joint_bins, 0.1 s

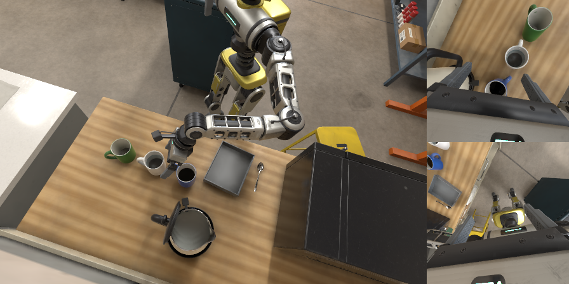R joints 155 5 -102 78 -26 100 -108, 277 34 487, 0 0 -100, 0 -100 0, 110. L joints 87 65 -81 90 -102 68 -7, 564 377 201, 50 -4 -87, -48 -85 -24, 109. Torso joints 483. Camera 598 642 912, -27 -33 -90, -88 47 9

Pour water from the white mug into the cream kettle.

128 128 128 128 128 128 128 255 118 129 130 124 145 116 115 254 128
